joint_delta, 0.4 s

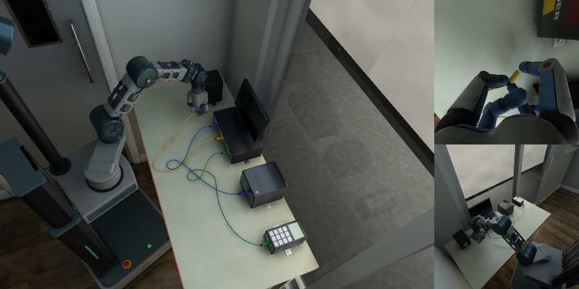R joints -42 50 38 86 2 58 64, 616 46 855, -3 -1 -100, 29 -96 0, 3, tips 0 -7 156, 47 0 157, 0 15 155, 24 0 98. Torso joints 550. Base. Camera -66 -757 2124, 41 38 -83, 74 -67 5

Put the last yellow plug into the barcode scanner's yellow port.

R500499492501501510500497t500506497i499500500m500493496r500500500 B500500500
